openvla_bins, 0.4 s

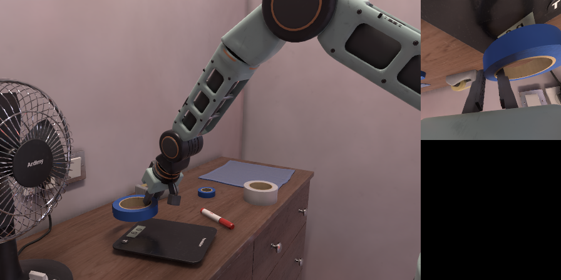R -163 168 836, -43 70 57, -72 12 -68, 19. Camera 406, 2 -98 -20

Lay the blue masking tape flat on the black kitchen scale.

185 142 108 128 128 128 1
